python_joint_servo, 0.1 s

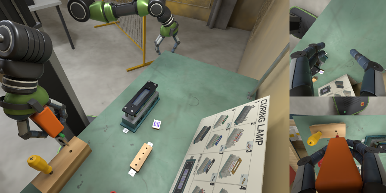R joints 6 -35 136 -40 -103 -88, 232 -304 239, 5 1 -100, 27 96 2, 36, tips 0 -26 144, 12 27 146, -12 27 146. L joints 3 -2 103 -13 -65 -159, 512 263 191, -2 -1 -100, 93 37 -2, 63, tips 0 41 145, 12 -39 146, -12 -39 146. Torso joints 839. Base. Camera 543 -471 622, -13 66 -74, 98 20 1
right.servo_j([0.102, -0.604, 2.379, -0.696, -1.806, -1.538])
right.gripper.move(0.036)
right.move_thumb(0.000, -0.026, 0.144)
right.move_index(0.012, 0.027, 0.146)
right.move_middle(-0.012, 0.027, 0.146)
left.servo_j([0.045, -0.028, 1.797, -0.233, -1.131, -2.774])
left.gripper.move(0.063)
left.move_thumb(0.000, 0.041, 0.145)
left.move_index(0.012, -0.039, 0.146)
left.move_middle(-0.012, -0.039, 0.146)
torso.move(0.839)
base.move(0.000, 0.000, 0.000)

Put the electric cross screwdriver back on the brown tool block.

right.servo_j([0.141, -0.614, 2.349, -0.699, -1.759, -1.532])
right.gripper.move(0.021)
right.move_thumb(0.000, -0.004, 0.136)
right.move_index(0.012, 0.009, 0.141)
right.move_middle(-0.012, 0.009, 0.141)
left.servo_j([0.045, -0.028, 1.797, -0.235, -1.130, -2.773])
left.move_index(0.012, -0.040, 0.146)
left.move_middle(-0.012, -0.040, 0.146)
